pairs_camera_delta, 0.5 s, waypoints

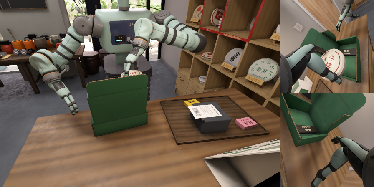R -301 53 603, 0 84 55, 69 39 -60, 81, tips 13 -31 88, 18 111 89, 3 111 91. L -38 -81 617, -1 86 51, 44 -46 77, 81, tips 13 13 102, 18 -89 104, 3 -87 106. Base. Camera 1336, 0 -83 -55

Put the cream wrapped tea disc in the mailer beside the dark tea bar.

R: position x=+0 y=+0 z=+0 rotation rx=+0.0 ry=+0.1 rz=-0.2 index index_x=+0 index_y=+0 index_z=+0 middle middle_x=+0 middle_y=+0 middle_z=+0 | L: position x=-23 y=+116 z=+24 rotation rx=-0.3 ry=-0.2 rz=+0.4 grip=-8 thumb thumb_x=-1 thumb_y=-13 thumb_z=+2 index index_x=+0 index_y=+10 index_z=+3 middle middle_x=+1 middle_y=+8 middle_z=+0 | base forward=+0 left=+0 turn_left=+0.0
